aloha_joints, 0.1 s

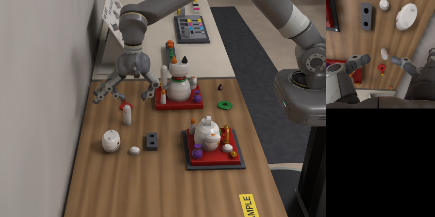R joints 11 39 29 78 -39 77 -8, 700 94 124, 4 4 -100, 99 10 5, 51, tips 0 -38 160, 30 125 157, 0 36 163, -30 123 159. Torso joints 643. Base. Camera 647 1365 904, -3 -84 -54, -100 4 0
[0.191, 0.672, 0.504, 1.357, -0.685, 1.348, -0.145, 0.34, 0.000, -0.038, 0.160, 0.030, 0.125, 0.157, 0.000, 0.036, 0.163, -0.030, 0.123, 0.159, 0.643, 0.000, 0.000, 0.000]

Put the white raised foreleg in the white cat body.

[0.191, 0.733, 0.498, 1.296, -0.741, 1.358, -0.160, 0.34, 0.000, -0.038, 0.161, 0.030, 0.125, 0.157, 0.000, 0.037, 0.163, -0.030, 0.125, 0.157, 0.642, 0.000, 0.000, 0.000]
